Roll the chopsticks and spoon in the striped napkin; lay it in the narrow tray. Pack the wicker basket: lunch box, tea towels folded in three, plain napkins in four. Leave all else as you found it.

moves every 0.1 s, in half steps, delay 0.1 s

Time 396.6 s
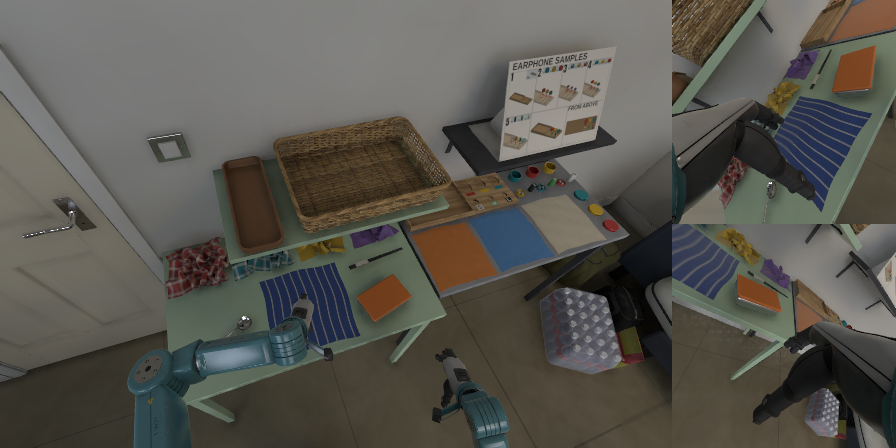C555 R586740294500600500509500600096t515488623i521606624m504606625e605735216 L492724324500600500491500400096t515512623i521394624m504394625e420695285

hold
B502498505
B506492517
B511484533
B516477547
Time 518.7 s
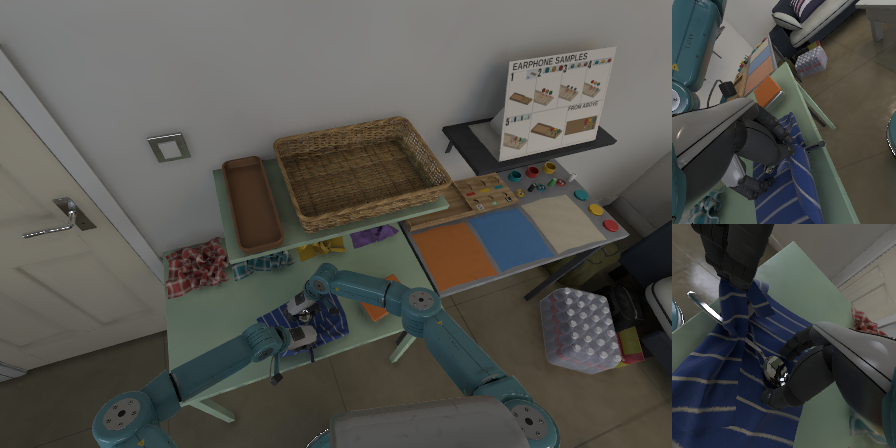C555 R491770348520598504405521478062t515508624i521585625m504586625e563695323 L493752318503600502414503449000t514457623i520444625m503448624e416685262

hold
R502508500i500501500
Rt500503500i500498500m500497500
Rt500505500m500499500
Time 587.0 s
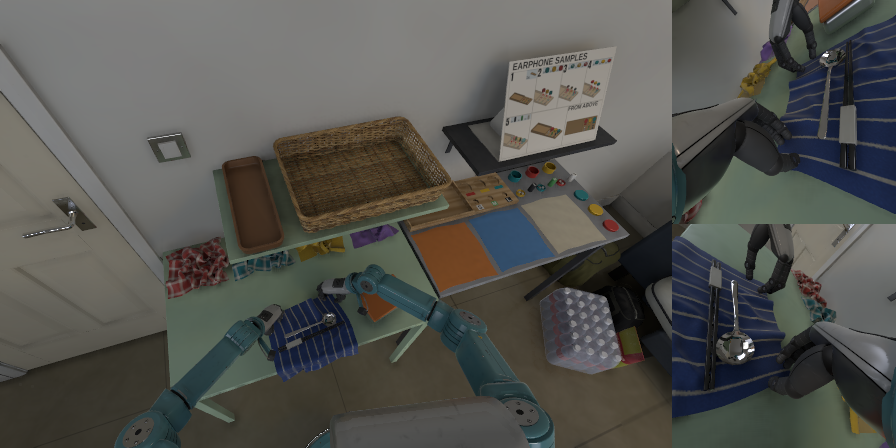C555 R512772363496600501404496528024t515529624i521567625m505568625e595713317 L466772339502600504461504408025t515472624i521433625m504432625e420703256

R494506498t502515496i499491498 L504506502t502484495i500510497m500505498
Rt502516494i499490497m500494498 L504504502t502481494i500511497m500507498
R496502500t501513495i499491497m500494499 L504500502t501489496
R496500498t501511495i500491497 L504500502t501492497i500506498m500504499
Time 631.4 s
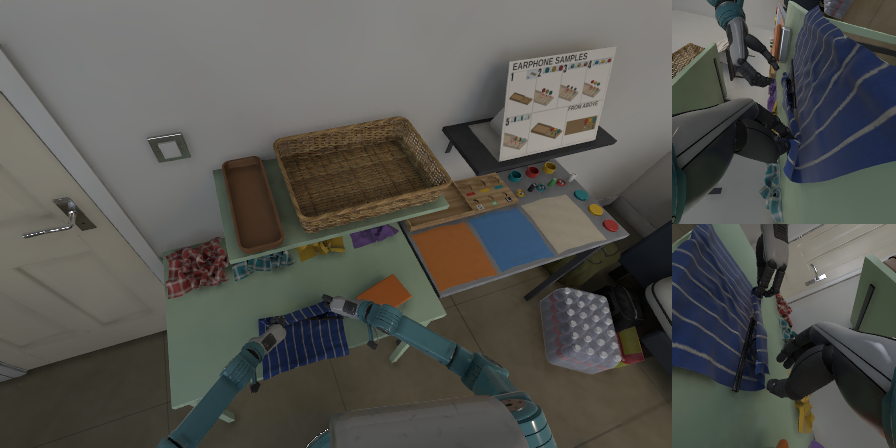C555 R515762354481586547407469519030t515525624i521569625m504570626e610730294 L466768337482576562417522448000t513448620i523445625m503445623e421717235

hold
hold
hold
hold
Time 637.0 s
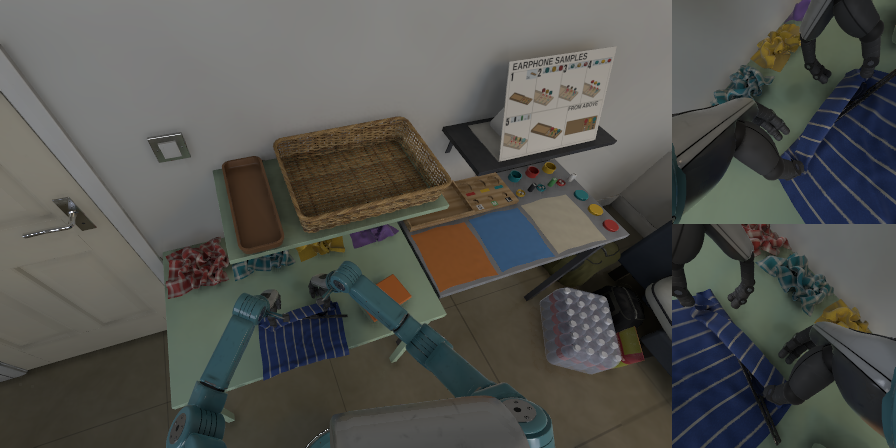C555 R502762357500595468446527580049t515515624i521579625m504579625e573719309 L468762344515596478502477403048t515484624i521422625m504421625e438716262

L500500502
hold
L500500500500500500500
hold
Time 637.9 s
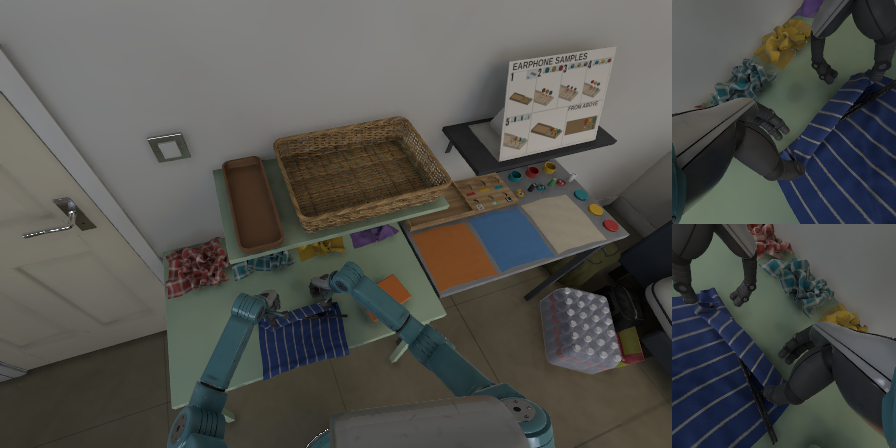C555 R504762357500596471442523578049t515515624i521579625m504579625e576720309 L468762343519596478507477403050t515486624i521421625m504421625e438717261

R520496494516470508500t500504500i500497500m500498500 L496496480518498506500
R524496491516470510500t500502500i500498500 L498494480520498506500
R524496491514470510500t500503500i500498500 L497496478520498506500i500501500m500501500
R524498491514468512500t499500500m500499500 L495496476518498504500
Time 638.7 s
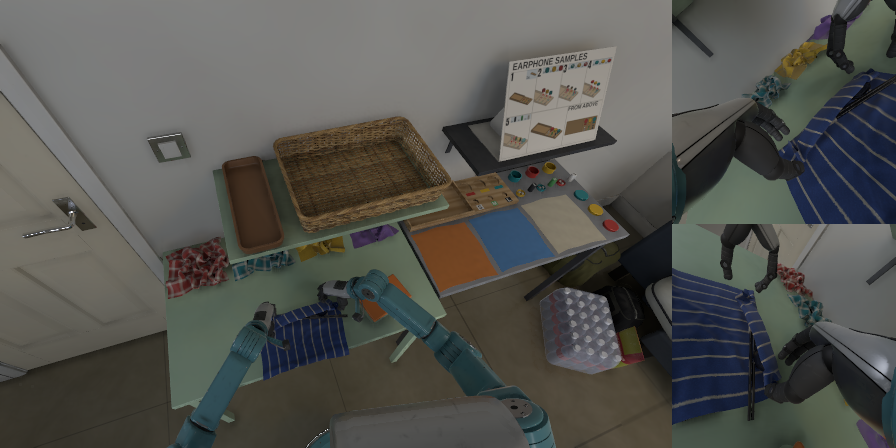C555 R513761354495600493412499547044t515518624i521576625m504576625e594725306 L466760336511599507511506401047t515484624i521422625m504422625e432724243

R524502489508466512500t500501500 L501504478518498504500t500499500m500501500
R522504491506466510500 L502504480518498504500
R520506492506464510500 L502506480516498504500
R518508492504464510500 L502506480514498504500
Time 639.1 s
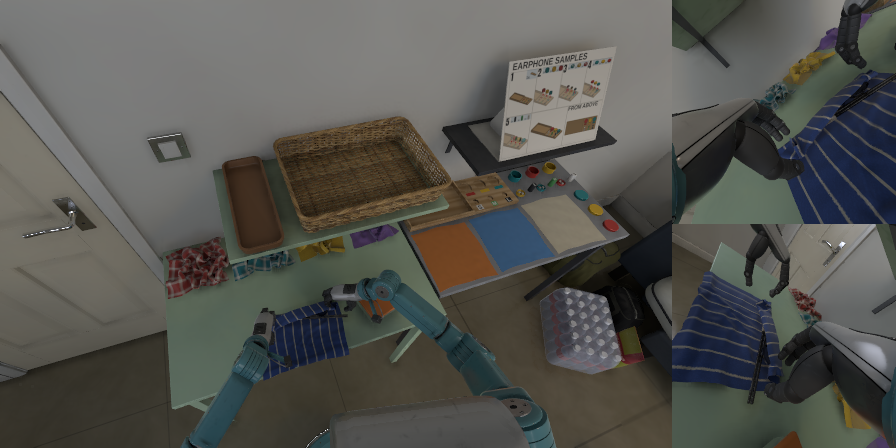C555 R518761352488599497403488523043t515518624i521576625m504576625e602724305 L466760332508598521512519403046t515484624i521423625m504423625e431726233

R520510490504464508500 L504508480516498504500
R518510490504464508500t500499500i500501500m500501500 L504508480516500504500
R518512492502466508500 L505510476516500504500e505506458
R516516492502468508500 L505510474518498504500m500501500
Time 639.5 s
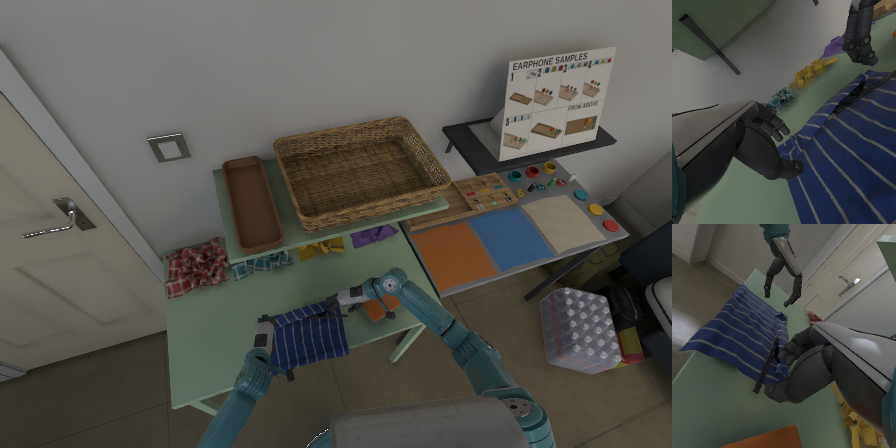C555 R521763350482598497402481496042t515518624i521576625m504576625e605723306 L466762328506595532512531406045t515483624i521423625m504423625e433728224

R512516494500474506500 L505512472518498504500t500499500i500501500
R508516494500482504500 L505514472518498504500
R502518498 L505516474520498504500
R498518498 L505514474520498504500
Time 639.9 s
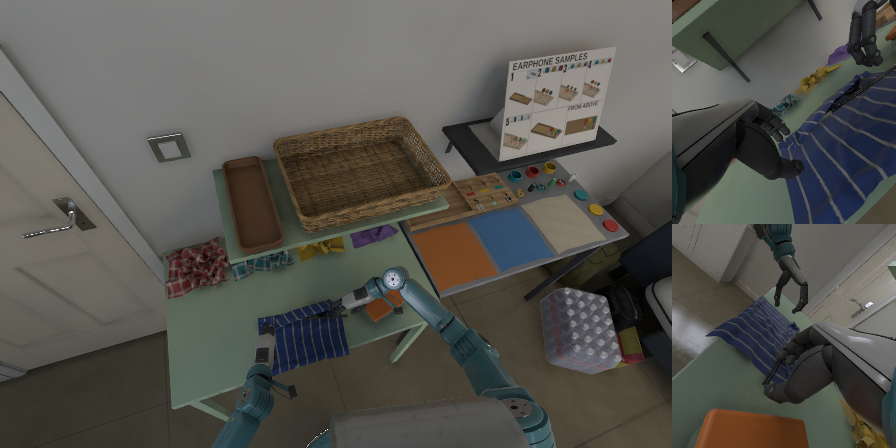C555 R524766348478597494405477478044t515517624i521576625m504576625e603722307 L467764322503590544512543411044t515483624i521424625m504424625e436731214

R496514498500500498500 L507514474518498504500
R496510500 L507514472518500504500
R492506500 L505514474518500504500
R486502498 L505514474518498504500
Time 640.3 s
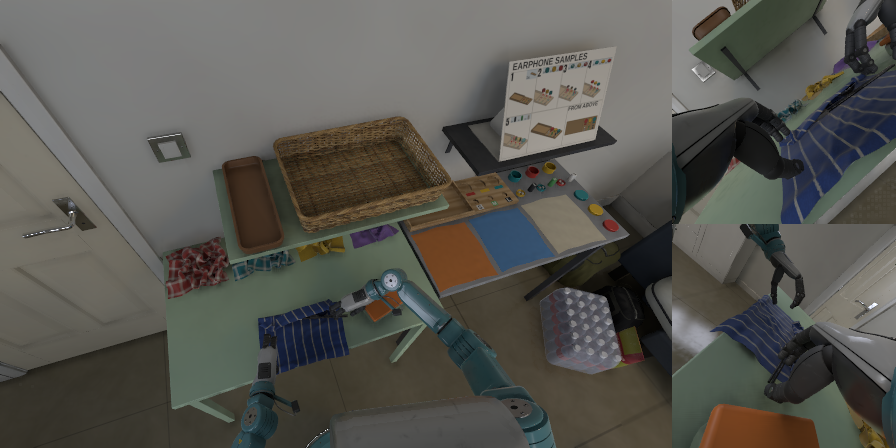C555 R523769348478597494405477477044t515517624i521576625m504576625e602723307 L469767317500583556512556418044t515483624i521424625m504424625e445733202

R482500498 L507512476518498502500t500499500i500501500
R478500499 L507514476516498504500
R476500497 L506514480516498504500
R478500497 L503518478512500504500t500505501
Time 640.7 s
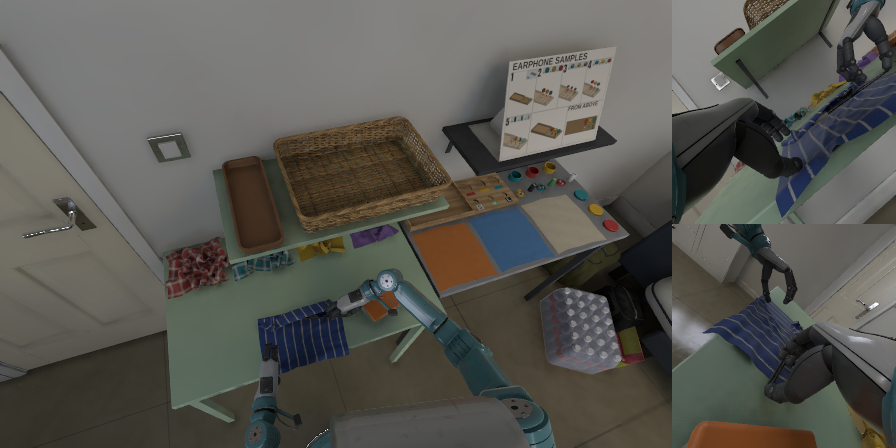C555 R519770348478597494405477477044t515517624i521576625m504576625e599723307 L470768312498575567511566426038t515478624i521425625m504424625e463735192

R486500498 L504518482506500502500t499508501
Lt499512502e528498497
Lt499517502
Lt499519502e488502500
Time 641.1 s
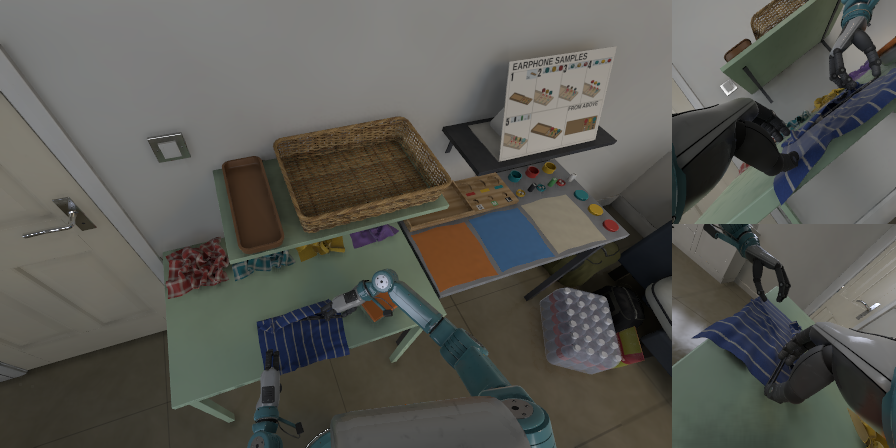C555 R516770347478597494405477477044t515517624i521576625m504576625e597723308 L471770309497570571510571430031t516470623i521425625m504424625e481735190

Lt499522502
Lt499524502e492500500
R498500500 Lt499525502
Lt499526501
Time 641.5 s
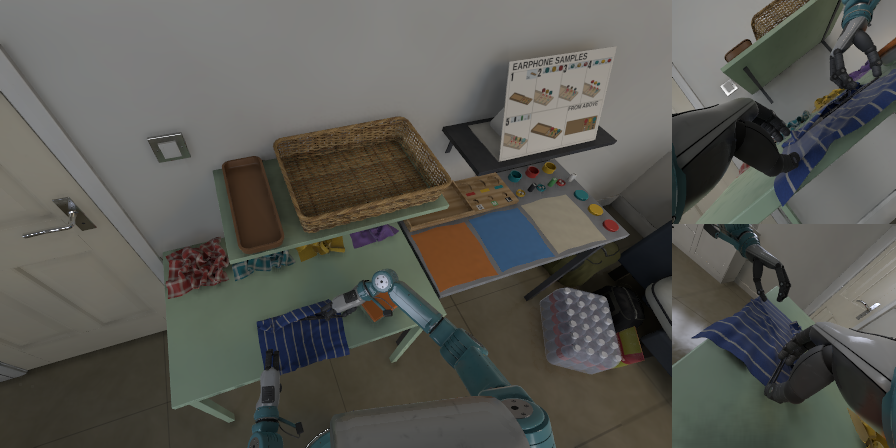C555 R517770347478597494405477477044t515517624i521576625m504576625e597723308 L471769309497570572510571431033t516472623i521425625m504424625e479735189

Lt498527501e494502500
Lt498528501
Lt498529501
Lt498530500e492500500
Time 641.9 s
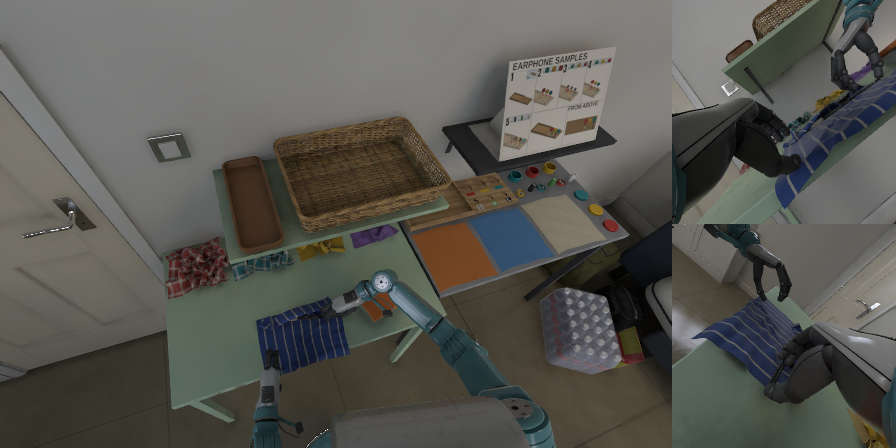C555 R516770347478597494405477477044t515517624i521576625m504576625e597723308 L471769310497569572511572431036t516475623i521425625m504424625e478735189

Lt498531500
L500520496t497531499
Lt497531499e492500500
Lt497518500m500501500
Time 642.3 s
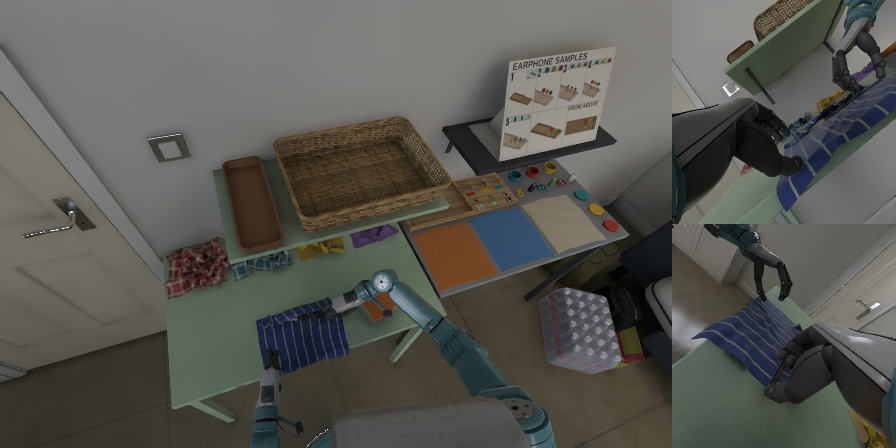C555 R516770347478597494405477477044t515517624i521576625m504576625e597723308 L470768310497569572511572432038t517478624i521425625m504424625e477735189

R490500500 L504526490500500502500t498508501i500502500e480498496
R484500498 L506530482504500502500t499499499i500507499m500503499e472496491
R484500498 L504528480506500502500t500492498i500512497m500507498e472496491
R490498500 L506524482508502502500t498514502i500498500m501500500
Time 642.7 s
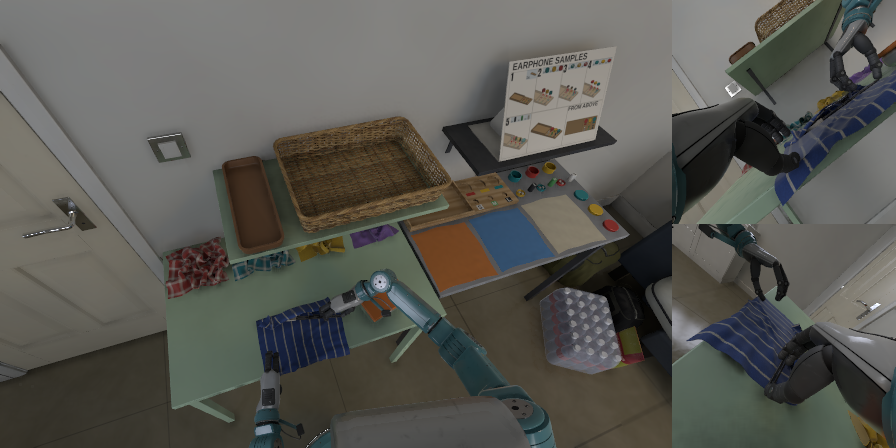C555 R515769347478597494405477477044t515517624i521576625m504576625e596723308 L471770308496567574511574433028t517469622i521427625m504426625e474735188

R498490500 L506518486508502502500t497521504m500498501
R506482500 L506516488506500502500t497527505m500496501
R512478500 L506518490t497530504
R512480500 L504520492500502500500t497533504
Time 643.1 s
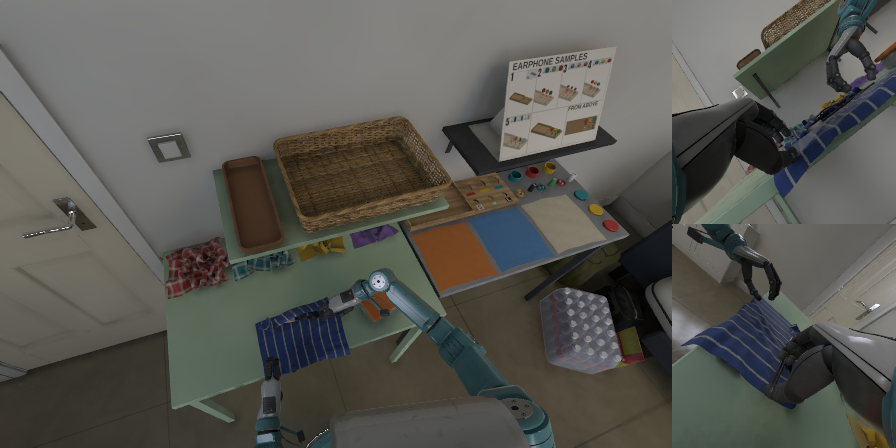C555 R514767347478597494405477477044t515517624i521576625m504576625e596723308 L471771305495562578510579439023t517464621i521426625m504426625e471734187

R506488500 Lt497536503
Lt497539503
L504522498496502500500t497541502
Lt497544501
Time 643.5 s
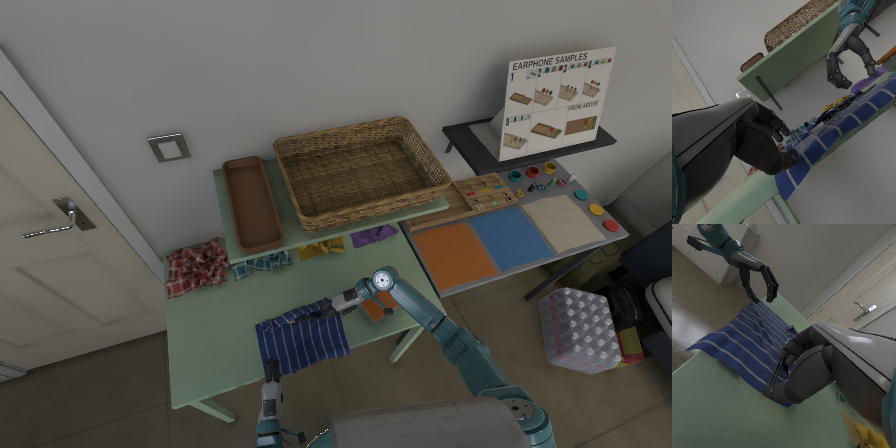C555 R516764347478597494405477477044t515517624i521576625m504576625e598722308 L471771304494560580510580441026t517467621i521426625m504425625e470734186

Lt497545500
Lt497546499
Lt497547497
R498500504 Lt498546497
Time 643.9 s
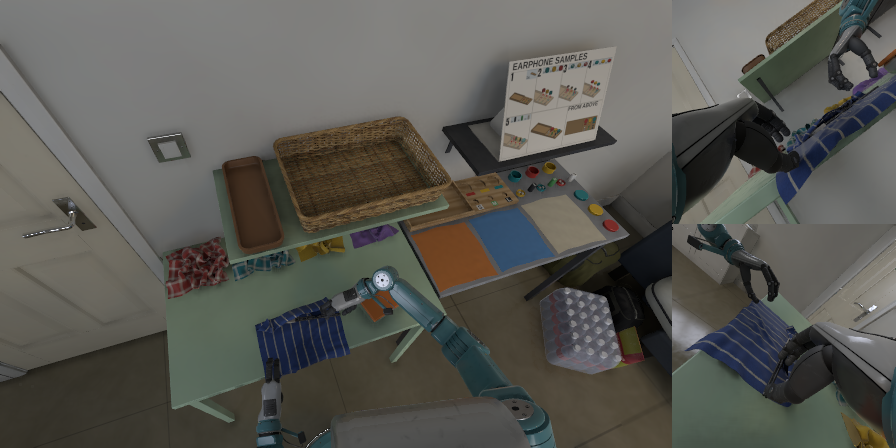C555 R516764347478597494405477477044t515517624i521576625m504576625e598722308 L471770305494559581510581442030t516470623i521426625m504425625e470734186

Lt498544498
Lt499541498
Lt499539499
Lt500537499
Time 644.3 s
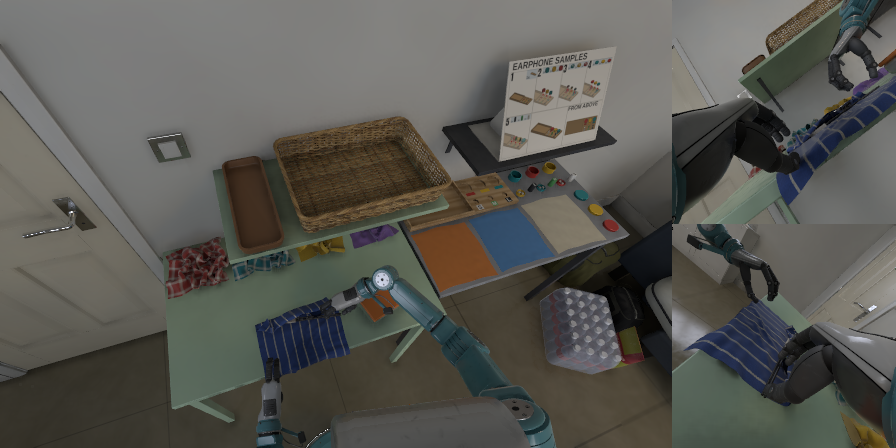C555 R516764347478597494405477477044t515517624i521576625m504576625e598722309 L471770305494559581510581442031t516472623i521426625m504425625e470734186

Lt500535499
Lt500533500
Lt500532500
Lt501531501
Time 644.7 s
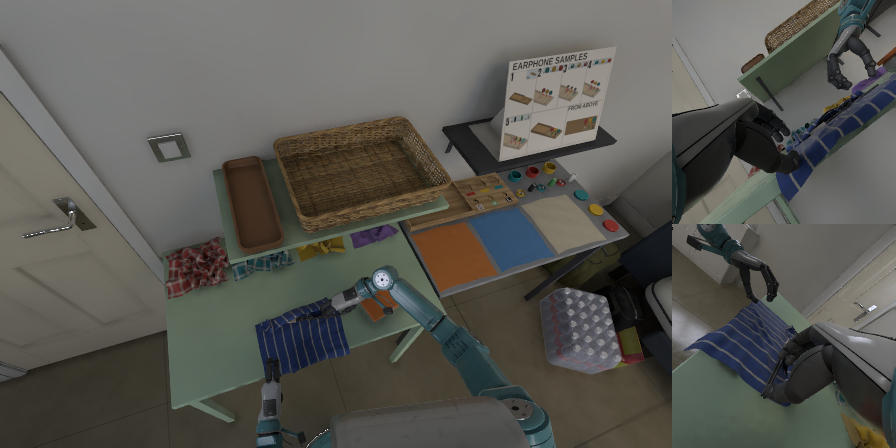C555 R516764347478597494405477477044t515517624i521576625m504576625e598722309 L471770305494559580510580441029t517469621i521426625m504425625e470734186

Lt501529502
L504522498t502528502
Lt502527502
Lt502526503
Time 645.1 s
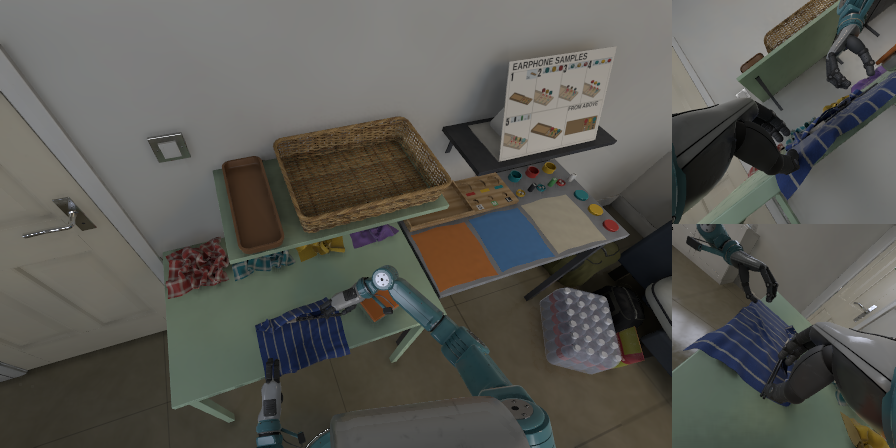C555 R516764347478597494405477477044t515517624i521576625m504576625e598722309 L471771305494560580510580441028t517469619i521426625m504425625e470734186

Lt499510502
Lt497491502
Lt497488501
Lt498492501
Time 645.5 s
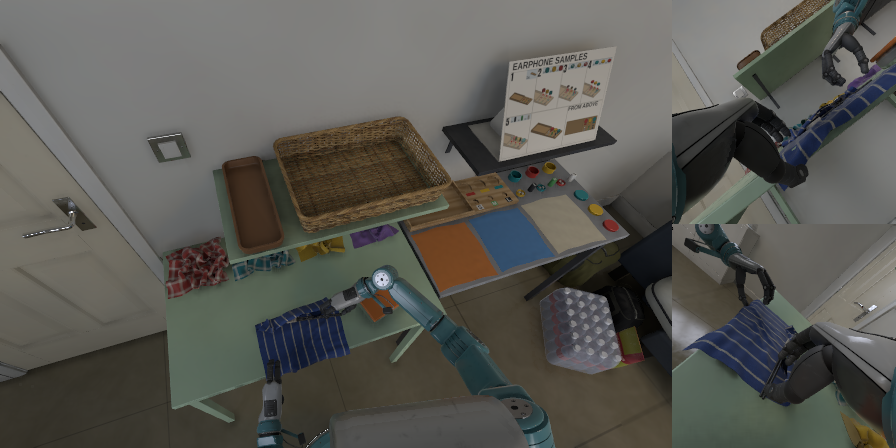C555 R516764347478597494405477477044t515517624i521576625m504576625e598722309 L472774304495561579510579439049t517489623i521426625m504425625e469734187

hold
hold
hold
hold
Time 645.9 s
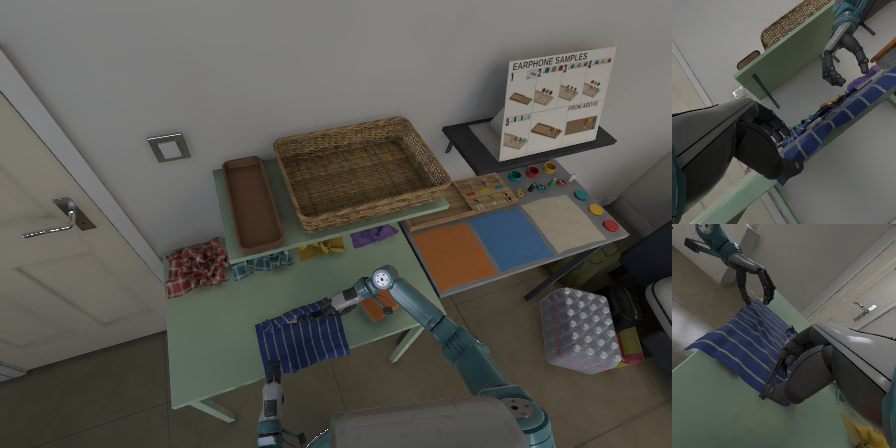C555 R516764347478597494405477477044t515517624i521576625m504576625e598722309 L472774304495561579510579439041t516482624i521426625m504425625e469734187

hold
hold
hold
hold
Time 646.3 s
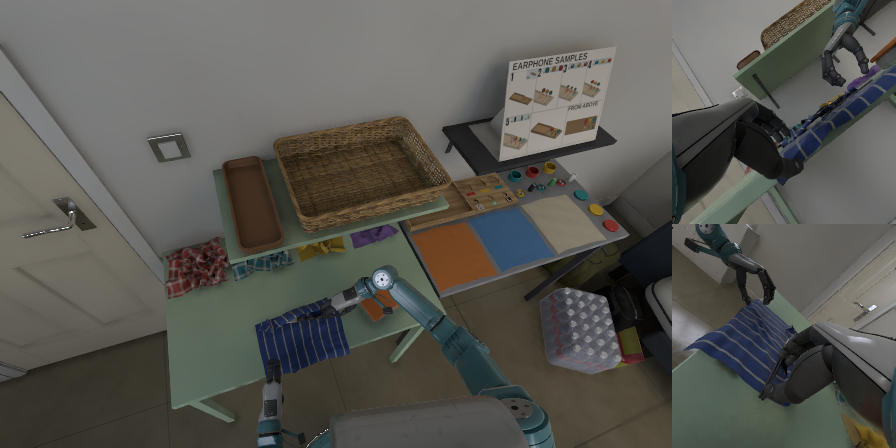C555 R516764347478597494405477477044t515517624i521576625m504576625e598722309 L472774304495561579510579439041t516481624i521426625m504425625e469734187

hold
hold
hold
hold
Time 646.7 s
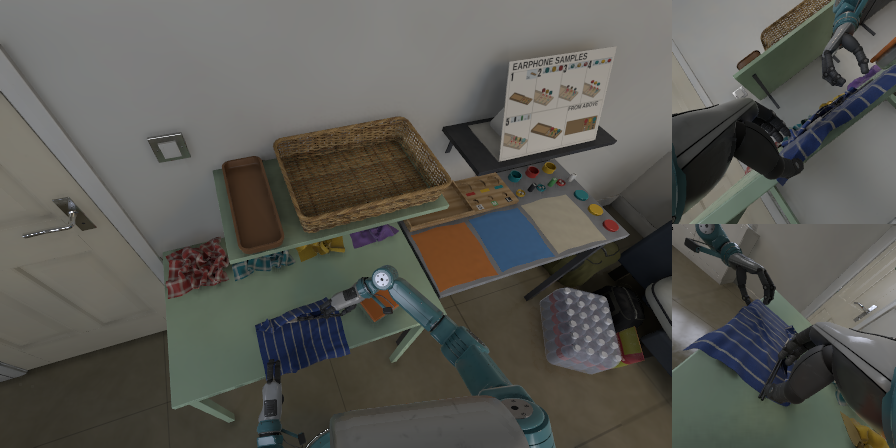C555 R516764347478597494405477477044t515517624i521576625m504576625e598722309 L472774304495561579510579439041t516481624i521426625m504425625e469734187

hold
hold
hold
L500490498
L500482496
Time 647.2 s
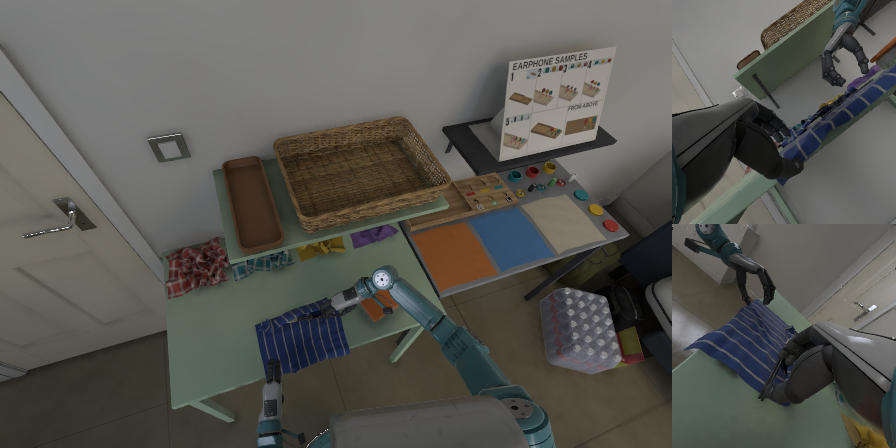C555 R516764347478597494405477477044t515517624i521576625m504576625e598722309 L472773304495561579510579439041t516481624i521426625m504425625e469734187

L502480496
L502482494
L504488490
L504496488
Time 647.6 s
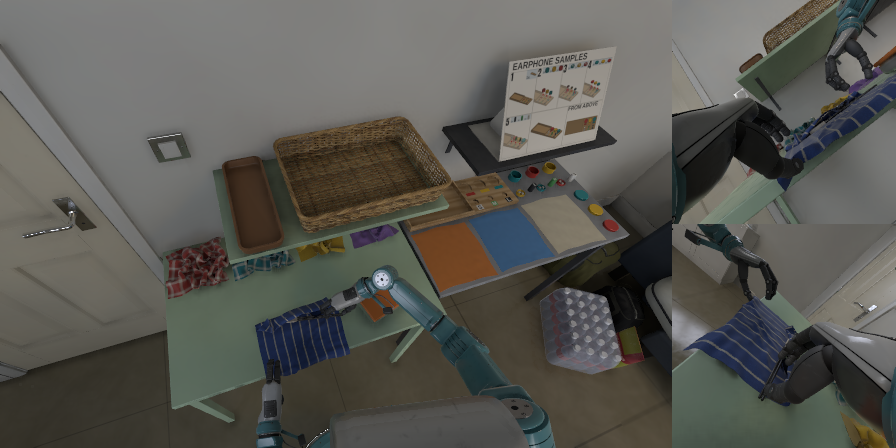C555 R516764347478597494405477477044t515517624i521576625m504576625e598722309 L472769303495561579510579439041t516481624i521426625m504425625e471733184

L504502488
L504504488
L504508492
L502510498
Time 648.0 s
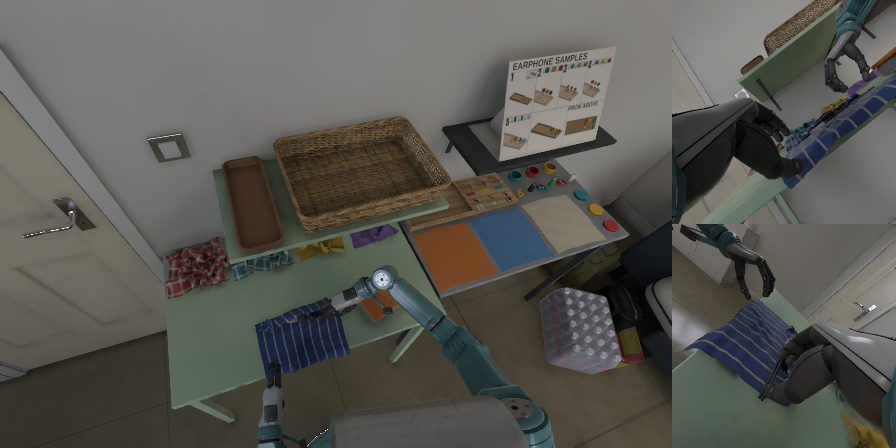C555 R516764347478597494405477477044t515517624i521576625m504576625e598722309 L473770300495561579510579439041t516481624i521426625m504425625e471732182

L500516500
L500520500
L500518500
L500512500
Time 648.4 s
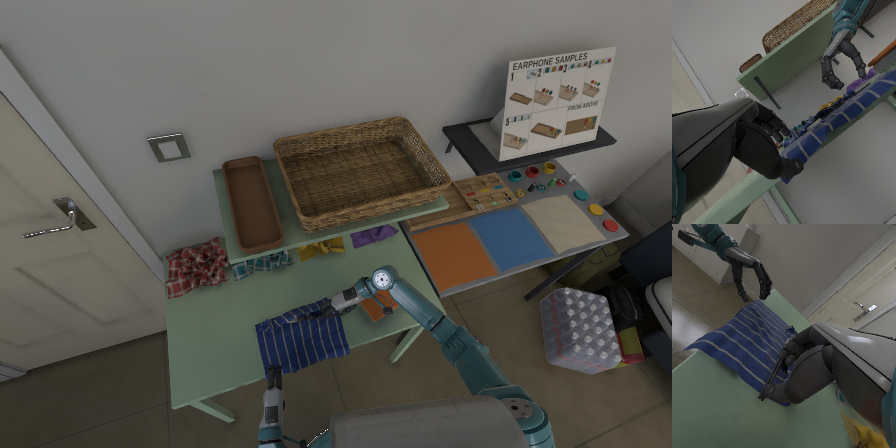C555 R516764347478597494405477477044t515517624i521576625m504576625e598722309 L473773300495561579510579439041t516481624i521426625m504425625e470732183

L500508500
hold
hold
hold
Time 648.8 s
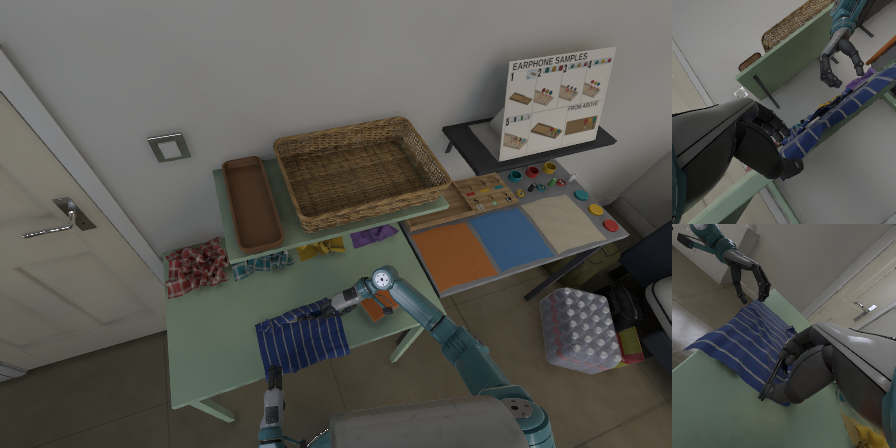C555 R516764347478597494405477477044t515517624i521576625m504576625e598722309 L473774300495561579510579439041t516481624i521426625m504425625e470733184

hold
hold
hold
hold
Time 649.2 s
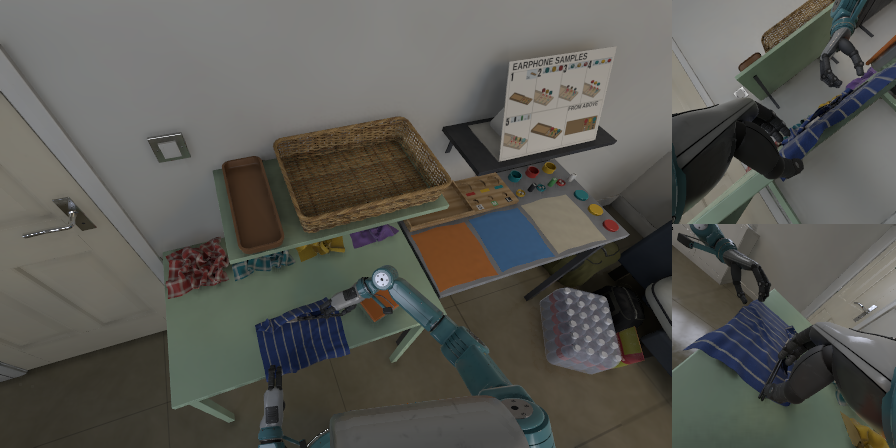C555 R516764347478597494405477477044t515517624i521576625m504576625e598722309 L473774300495561579510579439041t516481624i521426625m504425625e470733184

hold
hold
hold
hold
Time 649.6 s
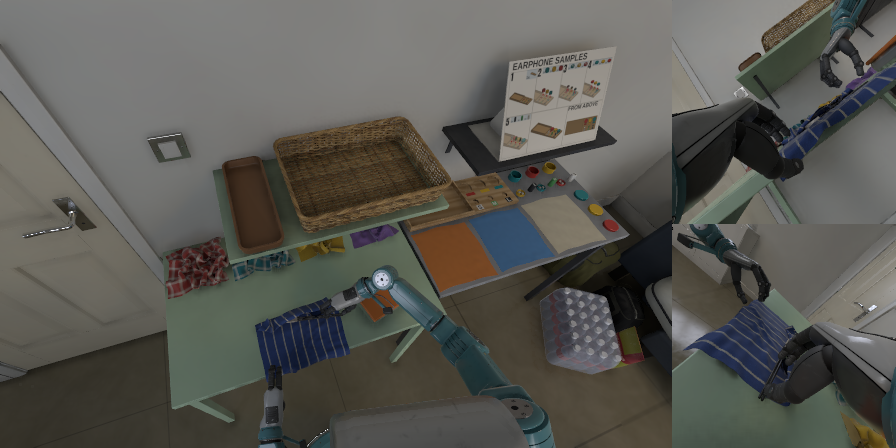C555 R516764347478597494405477477044t515517624i521576625m504576625e598722309 L473774300495561579510579439041t516481624i521426625m504425625e470733184

R490502508500500498500
R480502518502500494500
R473500529504498490500
R469500535504498488500t500501500
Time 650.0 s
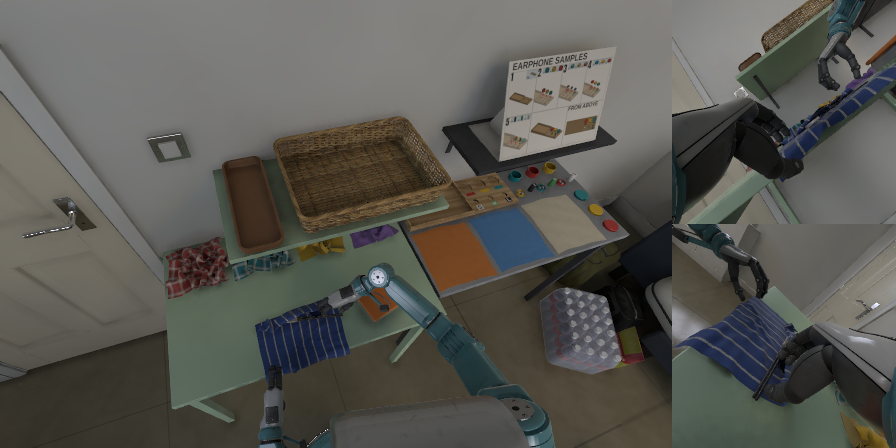C555 R513765350481598495405480476044t515517624i521576625m504576625e595721310 L473774300495561579510579439041t516481624i521426625m504425625e470733184

R465502537504498486500i500499500m500499500
R461502539504500486500
R463502539504500488500
R467502535504500488500
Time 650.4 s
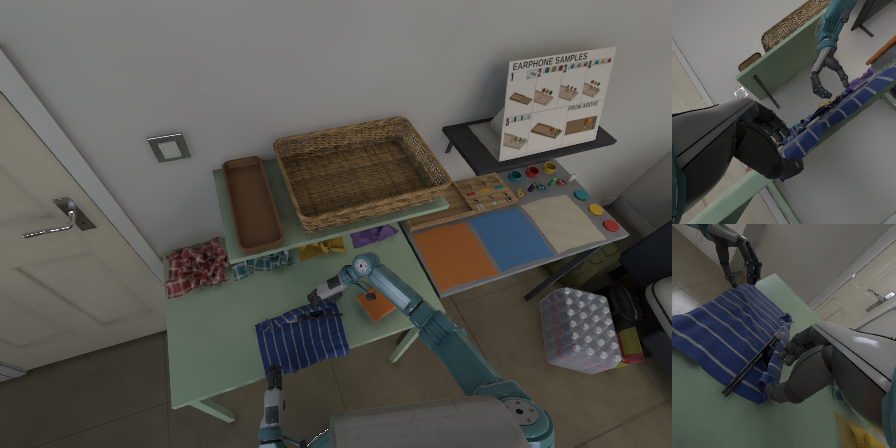C555 R506765358491600496404490475043t515518624i521576625m504576625e582714316 L473774300495561579510579439041t516481624i521426625m504425625e470733184

R475500527504500490500
R480500518504500492500
R490500510
hold
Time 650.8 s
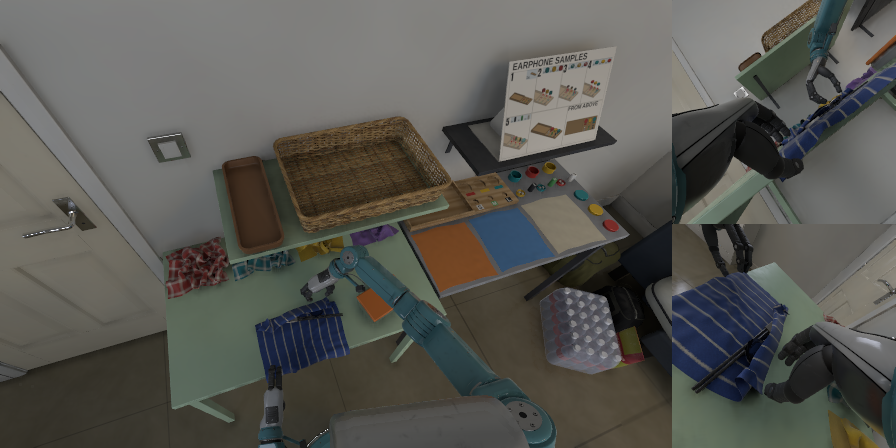C555 R501766363497600498403497475043t515518624i521576625m504576625e569706319 L473774300495561579510579439041t516481624i521426625m504425625e470733184

hold
hold
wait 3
R502500498
hold
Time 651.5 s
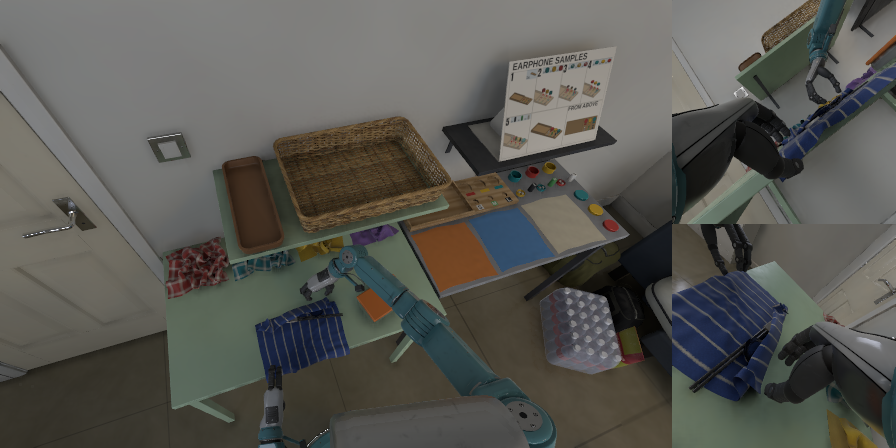C555 R501765363497600499403497475043t515518624i521576625m504576625e568705320 L473774300495561579510579439041t516481624i521426625m504425625e470733184

hold
hold
R498506498
R498512496
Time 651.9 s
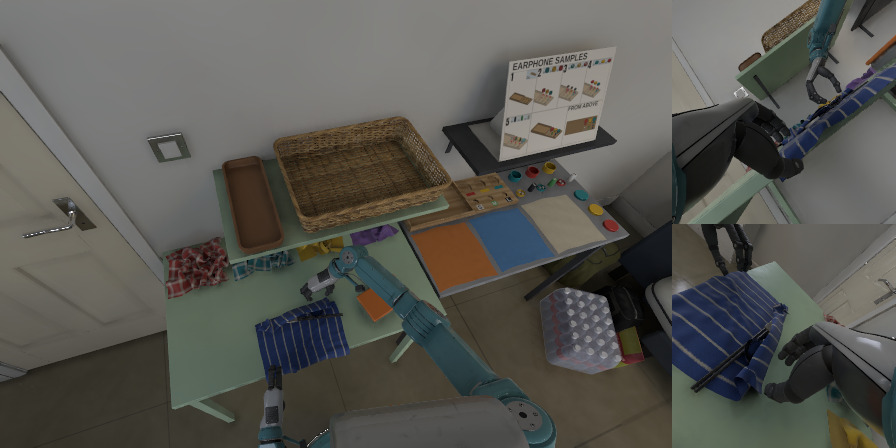C555 R501766363498600499403497475043t515518624i521576625m504576625e569705319 L473774300495561579510579439041t516481624i521426625m504425625e470733184

R498518494
R498520494
R498520494
R500516496
